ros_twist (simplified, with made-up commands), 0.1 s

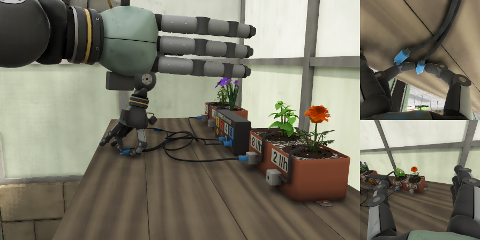R 447 -303 1114, 89 44 -7, 44 -90 -5, 126, tips 0 -75 145, 23 74 147, 0 74 147, -23 74 147. L 286 178 822, -23 -16 -96, 71 -70 -5, 17, tips 0 18 129, 23 -103 129, 0 -17 131, -23 -101 131. Base. Camera 387 -726 1099, 7 98 -19, 100 -7 0

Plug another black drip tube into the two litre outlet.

right_twist: {linear: {x: 0.000, y: 0.000, z: 0.000}, angular: {x: 0.00, y: 0.00, z: 0.00}}
right_gripper: {position: 0.126}
right_thumb: {thumb_x: 0.000, thumb_y: 0.000, thumb_z: 0.000}
right_index: {index_x: 0.000, index_y: 0.000, index_z: 0.000}
right_middle: {middle_x: 0.000, middle_y: 0.000, middle_z: 0.000}
right_ring: {ring_x: 0.000, ring_y: 0.000, ring_z: 0.000}
left_twist: {linear: {x: 0.000, y: 0.000, z: 0.000}, angular: {x: 0.00, y: 0.00, z: 0.00}}
left_gripper: {position: 0.010}
left_thumb: {thumb_x: 0.000, thumb_y: -0.034, thumb_z: -0.009}
left_index: {index_x: 0.000, index_y: 0.000, index_z: 0.000}
left_middle: {middle_x: 0.000, middle_y: 0.027, middle_z: 0.000}
left_ring: {ring_x: 0.000, ring_y: 0.010, ring_z: 0.010}
cmd_vel: {linear: {x: 0.000, y: 0.000}, angular: {z: 0.00}}
